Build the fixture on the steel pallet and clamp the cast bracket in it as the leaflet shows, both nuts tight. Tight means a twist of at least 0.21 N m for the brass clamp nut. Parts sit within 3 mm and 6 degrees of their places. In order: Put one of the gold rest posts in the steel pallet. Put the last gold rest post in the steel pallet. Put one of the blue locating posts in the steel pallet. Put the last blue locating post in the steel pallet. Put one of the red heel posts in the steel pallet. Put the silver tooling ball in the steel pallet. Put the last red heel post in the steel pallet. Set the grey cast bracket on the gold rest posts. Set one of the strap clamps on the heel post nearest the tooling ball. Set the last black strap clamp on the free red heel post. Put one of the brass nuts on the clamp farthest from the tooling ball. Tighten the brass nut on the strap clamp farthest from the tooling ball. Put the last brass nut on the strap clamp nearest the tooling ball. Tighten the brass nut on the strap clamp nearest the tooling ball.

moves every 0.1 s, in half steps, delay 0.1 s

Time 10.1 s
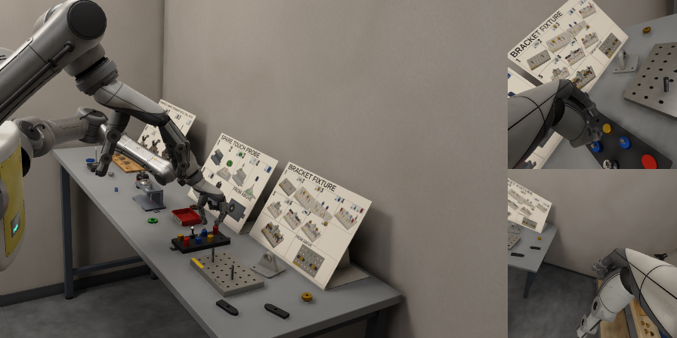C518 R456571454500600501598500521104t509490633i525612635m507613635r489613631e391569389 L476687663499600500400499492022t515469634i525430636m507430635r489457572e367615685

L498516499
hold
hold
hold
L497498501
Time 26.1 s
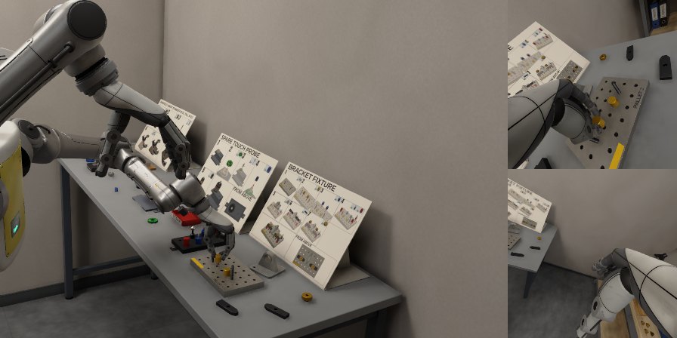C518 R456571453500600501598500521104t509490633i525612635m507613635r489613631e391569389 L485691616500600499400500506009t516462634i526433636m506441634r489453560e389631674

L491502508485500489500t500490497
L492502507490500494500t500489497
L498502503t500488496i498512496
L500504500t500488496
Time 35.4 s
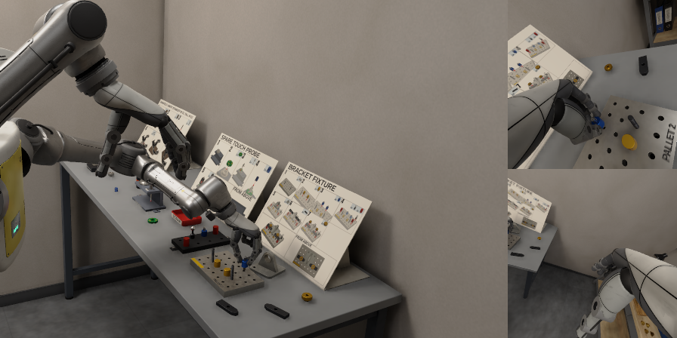C518 R456571453500600501598500521104t509490633i525612635m507613635r489613631e391569389 L505691612502600497400502506010t516463634i527435636m507439635r489454560e404633663

L497504501498500499500t502486495i497512496
L497504501t502485496
L497504501
L497504501t502484496
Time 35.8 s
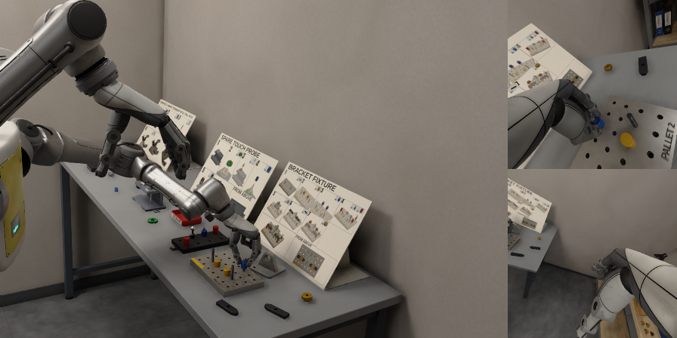C518 R456571453500600501598500521104t509490633i525612635m507613635r489613631e391569389 L505693612503600495400503505010t516463634i527435636m507439635r489454560e403634664

L497506501t502484495
L499508502t502484495i497513496
L499508502t502484494
L497508501
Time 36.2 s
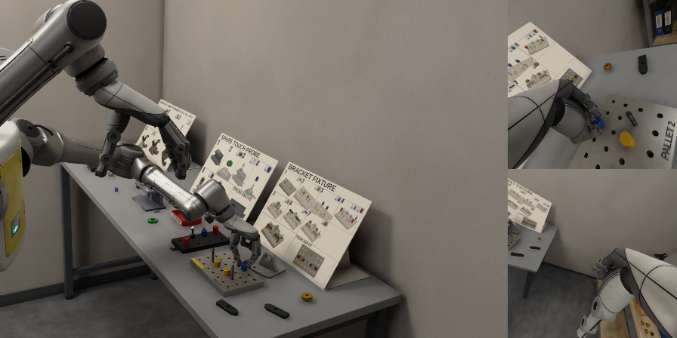C518 R456571453500600501598500521104t509490633i525612635m507613635r489613631e391569389 L505694612503600495400503505010t516463635i527435636m507439635r489454560e403635663

hold
hold
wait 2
Lt502488497i497510497m500503499
Lt501496499i499503499m500501500
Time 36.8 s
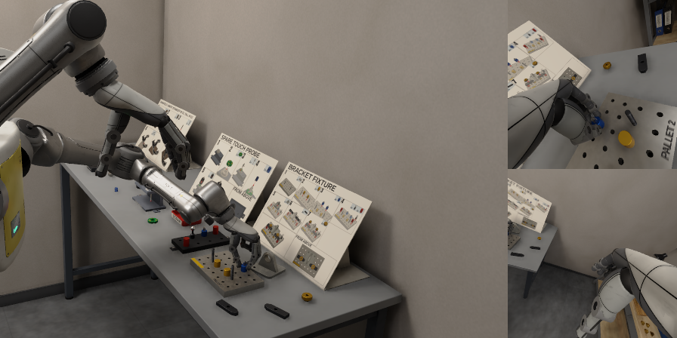C518 R456571453500600501598500521104t509490633i525612635m507613635r489613631e391569389 L505695612503600495400503505010t516464634i527435636m507439635r489454560e403636663

Lt500501500i500499500m500499500
hold
Lt500501500i500499500m500499500
Lm500499500
Lt500503500i500497500m500496500
Lt499506499i499494499m500492500r500501503
Lt499504500i499495499r500502506
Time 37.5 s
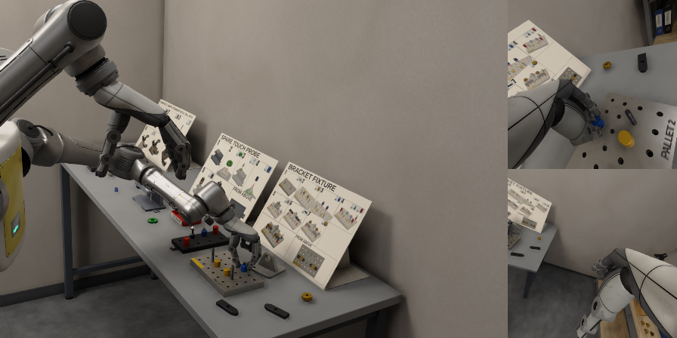C518 R456571453500600501598500521104t509490633i525612635m507613635r489613631e391569389 L505695612503600495400503505017t516467634i527431637m507435635r489454560e403636663

Lt500501500i499499499r500503507
L499494502r500501506
L499480502r500500505
L495462504
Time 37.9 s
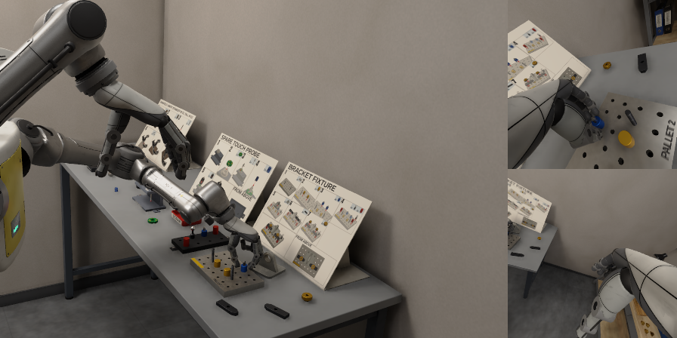C518 R456571453500600501598500521104t509490633i525612635m507613635r489613631e391569389 L505694612503600495400503505024t515469634i526429635m507429635r489456569e403635663

L484448523m500500501r500500502
L469444549502502501500
L457456574501504503500e454448547
L449474588501506503500e440450551
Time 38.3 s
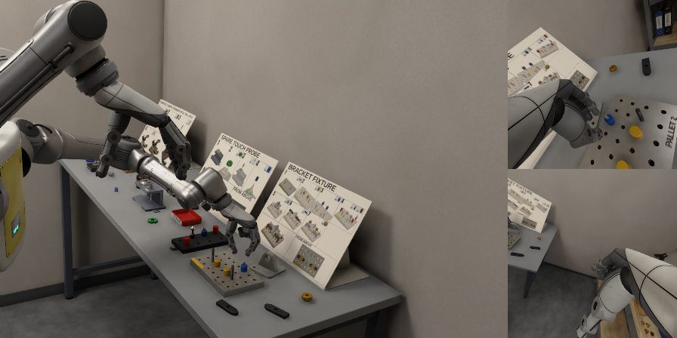C518 R456571453500600501598500521104t509490633i525612635m507613635r489613631e391569389 L501685618503600496400503506024t515469634i526429635m507429636r489456571e399630668

L444486597502506501500e435456548
L444494597502506501500
L444496597501506503500
L445500595501506503500
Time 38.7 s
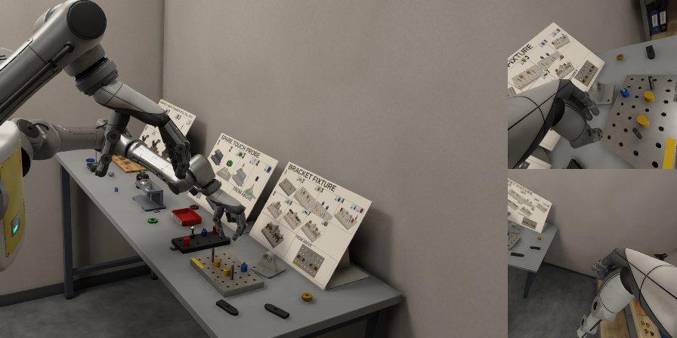C518 R456571453500600501598500521104t509490633i525612635m507613635r489613631e391569389 L489683640502600497401502511023t515469634i526429635m507429636r489456571e382618680

L445504595503506502500
L446508594503506502500
L444514593502506501500
L446522589502504501500
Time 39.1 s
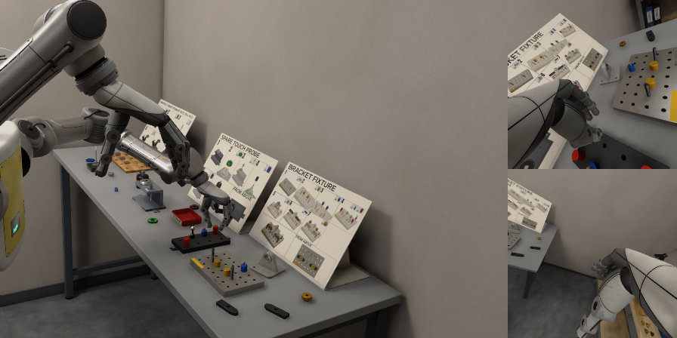C518 R456571453500600501598500521104t509490633i525612635m507613635r489613631e391569389 L479684657501600499401501515023t515469634i526429635m507429636r489456571e372613684

L456534572501504503500
L471544550501504503500
L486544524
L493538508e511514497
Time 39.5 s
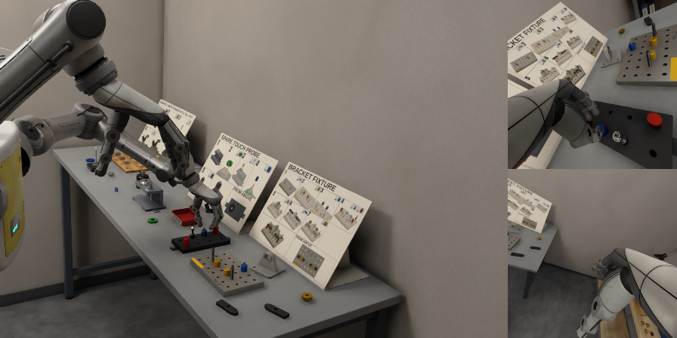C518 R456571454500600501598500521104t509490633i525612635m507613635r489613631e391569389 L471693671499600499402500518023t515469634i526429635m507429636r489456571e364611686

L498520499
hold
hold
hold
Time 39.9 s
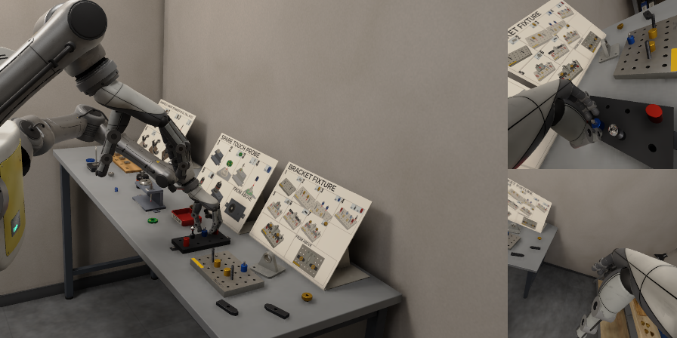C518 R456571453500600501598500521104t509490633i525612635m507613635r489613631e391569389 L471696671499600499402499518023t515469634i526429635m507429636r489456571e365612685

hold
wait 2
L499498497
hold
hold
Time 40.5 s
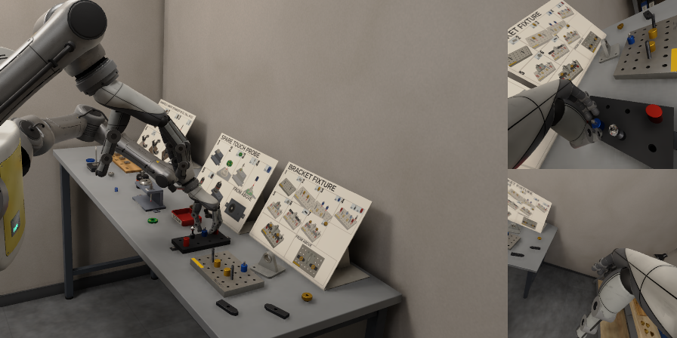C518 R456571453500600501598500521104t509490633i525612635m507613635r489613631e391569389 L471696671499600499402499518023t515469634i526429635m507429636r489456571e365612685

hold
L495500501501500498500t501497500i499504500m500504500
L494504503t501495500i499505500m500506500
L495504501501500498500i500505500m500506500
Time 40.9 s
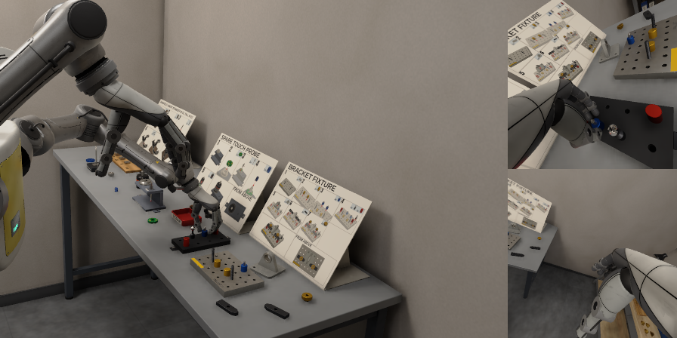C518 R456571453500600501598500521104t509490633i525612635m507613635r489613631e391569389 L470696671500600500402500518018t516467634i525432635m507433636r489456571e365612685

Lt501496500i500505500m500506499
Lt500501500i500501500m500506500
L498498499t500499500i500501500m500501500
Lt501492498i499504499m500502499r500500499
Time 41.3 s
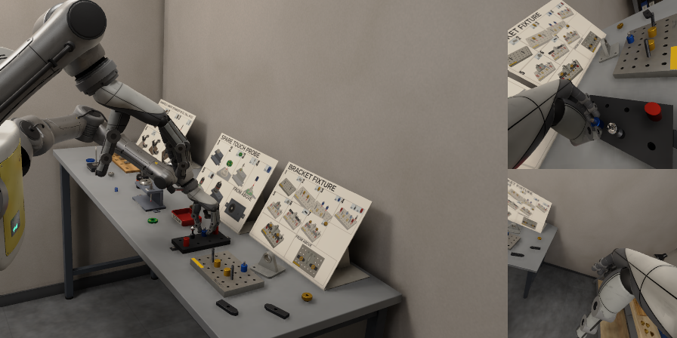C518 R456571453500600501598500521104t509490633i525612635m507613635r489613631e391569389 L470696671500600500402500518015t516467635i526435636m507438636r489456571e364613685

Lt502486496i499506498m499503497r500500497
Lt501489497i499505498
L497496501t501489497i499506498m500504498r500500497
L498478499t501489497i499507498r500500497
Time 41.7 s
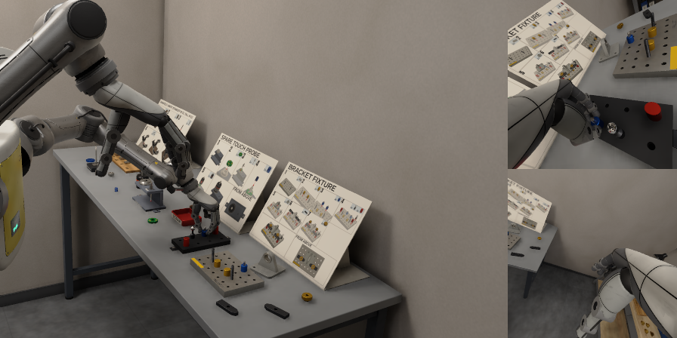C518 R456571453500600501598500521104t509490633i525612635m507613635r489613631e391569389 L470696671500600500402500518012t516464634i526435636m506438635r489456568e364613686

L501460494t501489497r500500497
L516454468t501489497r500500497
L533460436t501489496i498508497r500499497
L546470416t501488496m499505498r500499497
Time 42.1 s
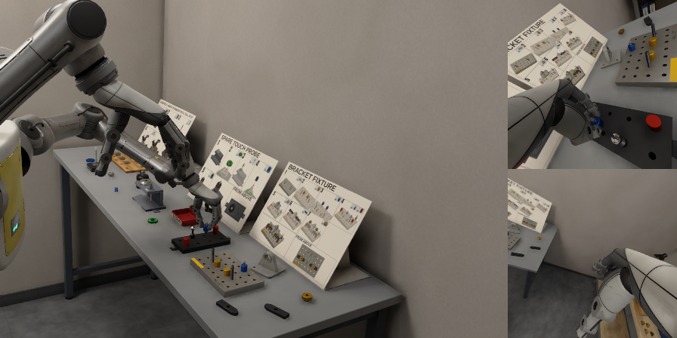C518 R456570454500600501598500521104t509490633i525612635m507613635r489613631e391569389 L474688665500600500402500518011t516464634i526435636m507438635r489456564e366611685

L550480409t501486496i498509497r500499497
L552488405t501485496r500499498
L551494404t501485495
L551496404t501486495i498510497r500498499e571530469
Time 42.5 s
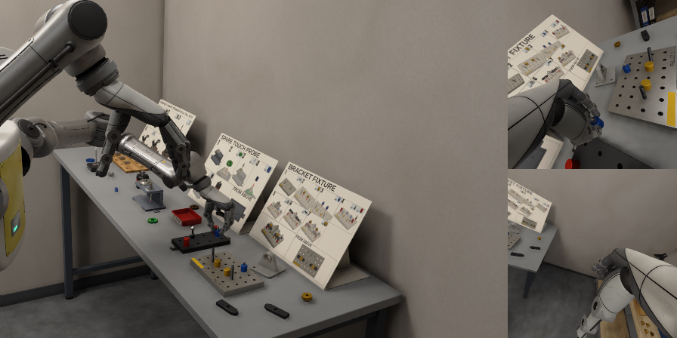C518 R456571453500600501598500521104t509490633i525612635m507613635r489613631e391569389 L484686648500600500402500518011t516463634i526434636m506439635r489455561e375616682

L550500406t501486495
L548506410t500486496
L542512420t500486496
L527520446t500486495
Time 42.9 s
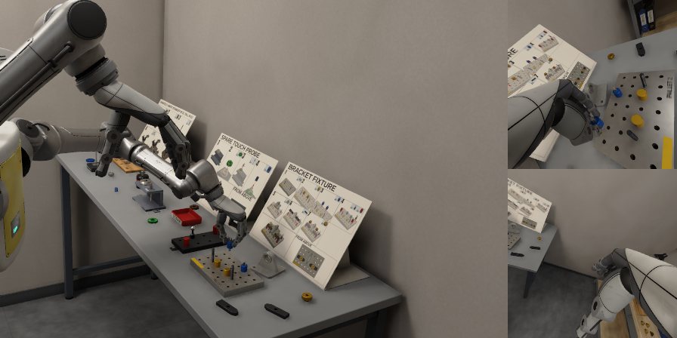C518 R456571453500600501598500521104t509490633i525612635m507613635r489613631e391569389 L495687627500600500402500518011t516463634i525434636m506439635r489453560e393624674

L512524475t500486495
L501518494t500486495
Lt500486495
Lt500486495
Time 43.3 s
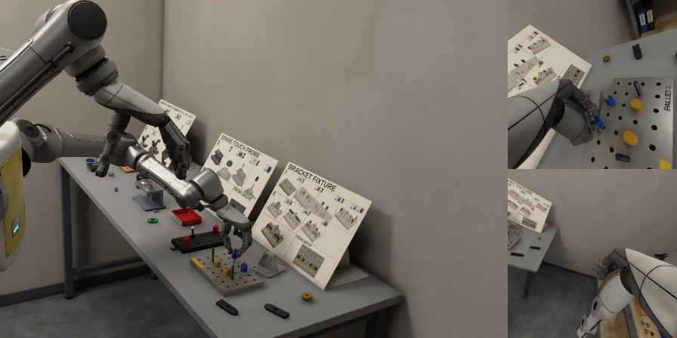C518 R456571453500600501598500521104t509490633i525612635m507613635r489613631e391569389 L497691624500600500402500518011t516463634i525434636m506439635r489453560e395628671

Lt500486496
Lt499486496
Lt499486496
Lt499486495
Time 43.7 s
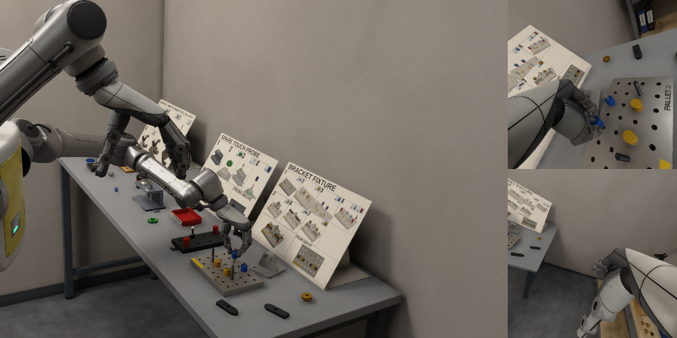C518 R456571453500600501598500521104t509490633i525612635m507613635r489613631e391569389 L497691624500600500402500518011t516463634i525434636m506439635r489453560e395628671

L496498502t499486495
Lt499486495
Lt499486495
Lt499486496i498511496
Lt499486496
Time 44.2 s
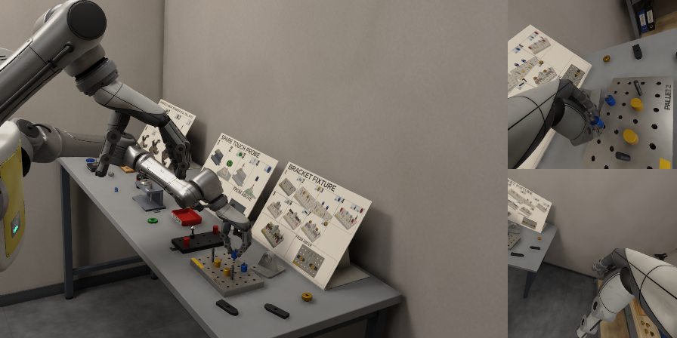C518 R456571453500600501598500521104t509490633i525612635m507613635r489613631e391569389 L497691624500600500402500518011t516463634i525434636m506439635r489453560e395628671

L497500501498500496500t499486496
L494502503492500493500t499486496m501503499
L493504505491500492500t499486496
L496504502t498486496
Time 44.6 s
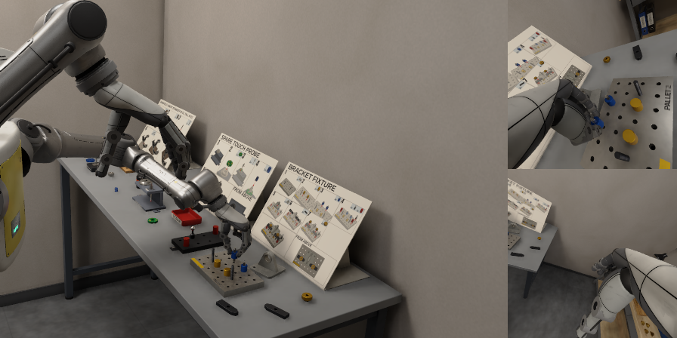C518 R456571453500600501598500521104t509490633i525612635m507613635r489613631e391569389 L497692624503600497402504518011t516464634i525435636m507439635r489453560e392629672

L497506501t498486495
L498504499t498485495
L498504499t498485495
L498504499t498486495
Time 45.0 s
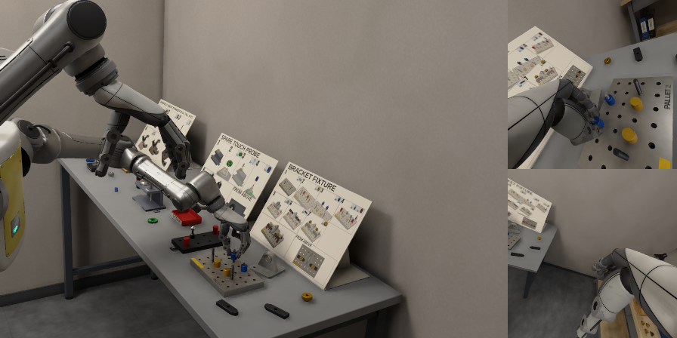C518 R456571453500600501598500521104t509490633i525612635m507613635r489613631e391569389 L497693624504600496402505518011t516464634i525435636m507439635r489453560e392630672

L497506501t498486495
L497508501t498486495
L497508501t498486496
L497508501t498486496
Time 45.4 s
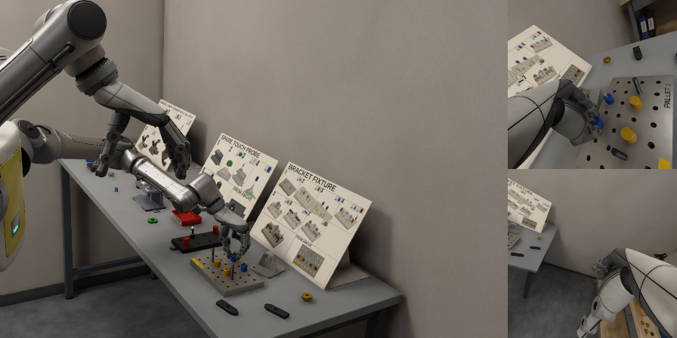C518 R456571453500600501598500521104t509490633i525612635m507613635r489613631e391569389 L497694624504600496402505518011t516464634i525435636m507439635r489453560e392631672

L497506501t498486496
Lt498485495
Lt498485495
Lt498486496
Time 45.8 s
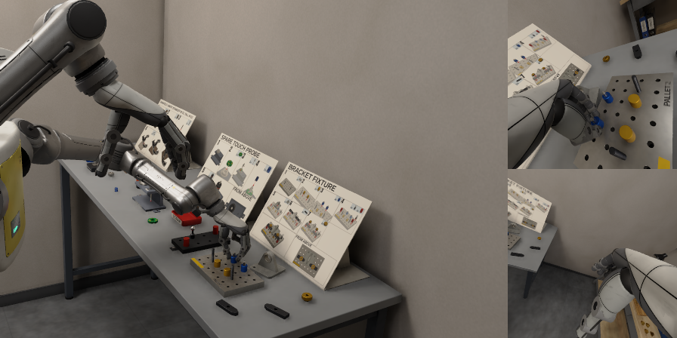C518 R456571453500600501598500521104t509490633i525612635m507613635r489613631e391569389 L497695624505600496402505518011t516464634i525435636m507439635r489453560e392632672

Lt498486496
Lt499493498i499505498m500502499
Lt500500499i500500501m500500501
Lt500501500i500499500m500499500
hold
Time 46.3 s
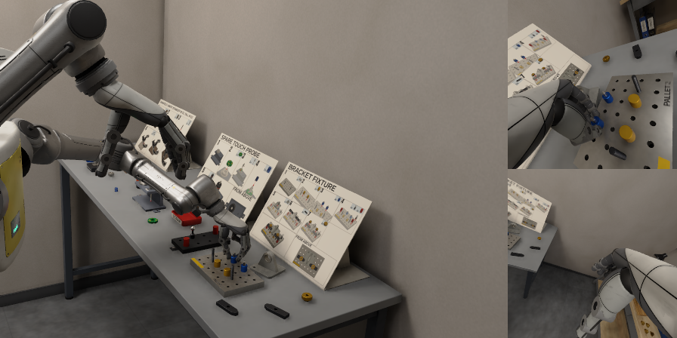C518 R456571453500600501598500521104t509490633i525612635m507613635r489613631e391569389 L497695624504600496402505518012t516464634i526434636m507438635r489453560e392632672

Lt500501500i500500499m500499499
Lt500501500i500499500m500498500
Lt499504500i500496500m500495500
Li499496500m500495500
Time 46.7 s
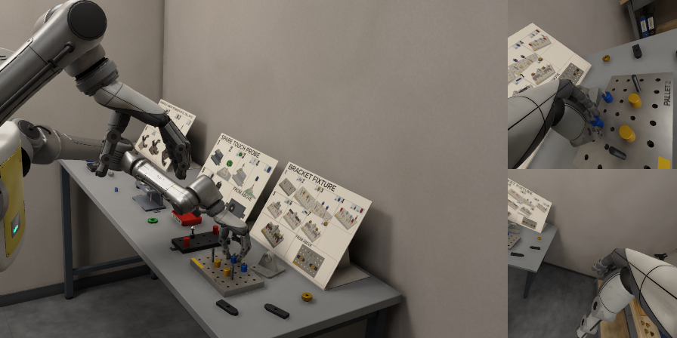C518 R456571453500600501598500521104t509490633i525612635m507613635r489613631e391569389 L497696624504600496402505518017t516467634i526431636m507435635r489453560e392632672

Lt500502500i500498500
L497498501m500497500r500502505
L497488501i500501500
L497468501r500501506
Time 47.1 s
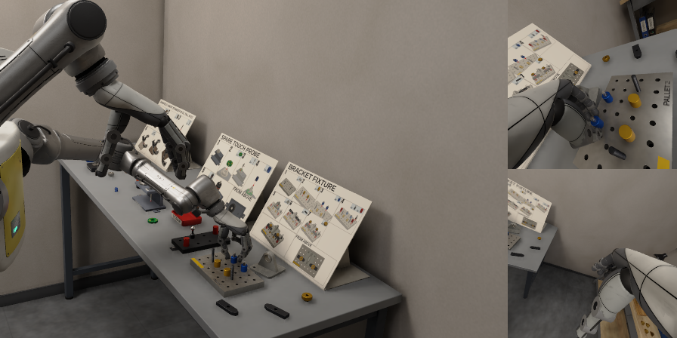C518 R456571453500600501598500521104t509490633i525612635m507613635r489613631e391569389 L497695624504600496402505518023t515469634i526429636m507431635r489455564e392632672

L486450508r500501506
L462440522502496501500
L438446540502494501500r500501504
L418464554503492502500r500501502e429450542
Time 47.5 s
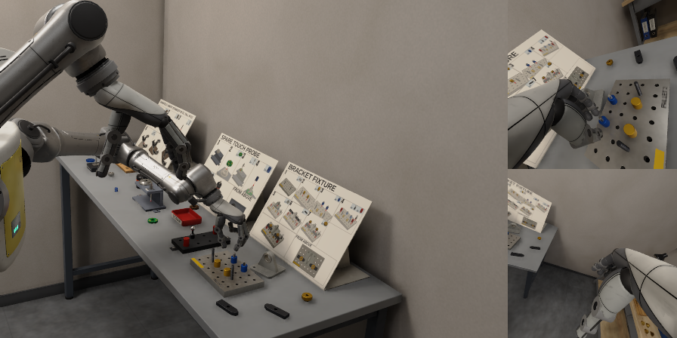C518 R456571453500600501598500521104t509490633i525612635m507613635r489613631e391569389 L490684629505600497401505516023t515469634i525430636m507430635r489456570e385624677

L408484560502492504500e419452541
L405496561501492505500e413462535
L404506562501492505500e411462530
L405514561502492504500
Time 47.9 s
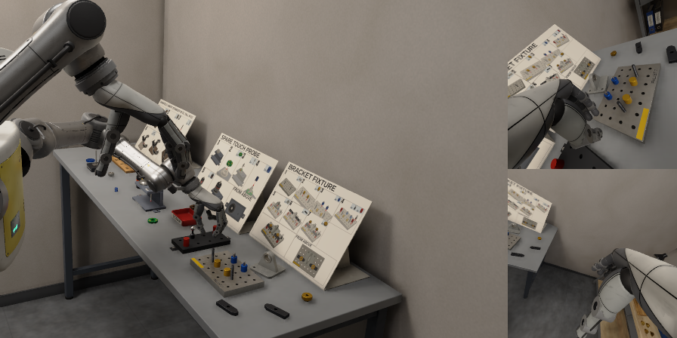C518 R456571453500600501598500521104t509490633i525612635m507613635r489613631e391569389 L471683641503600499401503510023t515469634i525430636m507430635r489457571e367616685

L414528552502494504500
L433540540501494503500
L457548526501496503500
L481546512
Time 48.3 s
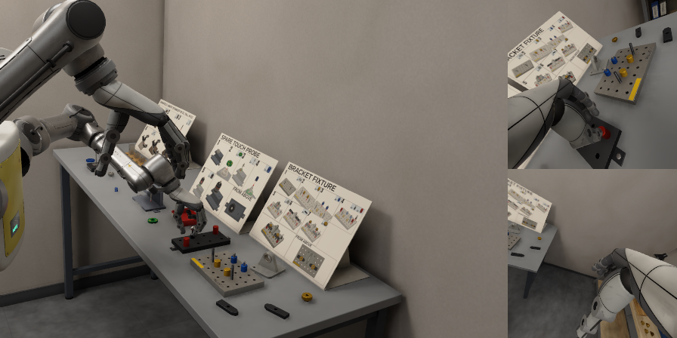C518 R456570453500600501598500521104t509490633i525612635m507613635r489613631e391569389 L457690649501600500400501506023t515469634i525430636m507430635r489457571e354613687

L496532502
hold
hold
L497498498
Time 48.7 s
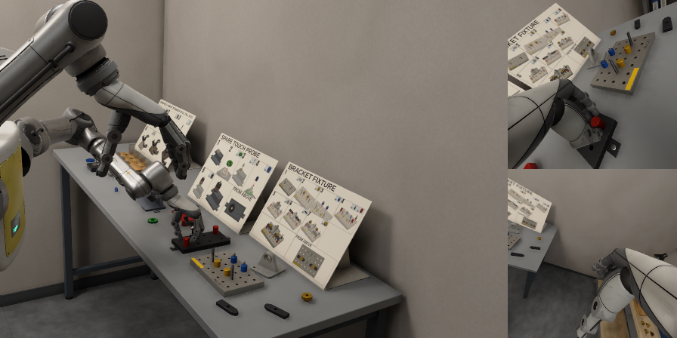C518 R456571453500600501598500521104t509490633i525612635m507613635r489613631e391569389 L457695650501600500400501506023t515469634i525430636m507430635r489457571e354616687

hold
L498500499499500502500t500497501i500504500m500503501
L500502500t501496501i500506500m500504501
L499504502t501495500i500506500m500505500
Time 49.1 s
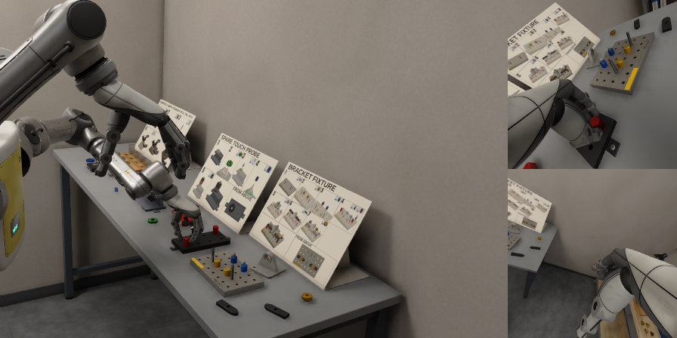C518 R456571453500600501598500521104t509490633i525612635m507613635r489613631e391569389 L457695650500600500400500506020t516468635i525432636m507432635r489457571e355616687

L497502501t501493500i500506500m500506500
Lt500498499i500501499m500506499
Lm500505500
Lt501493498i499506498m500502499
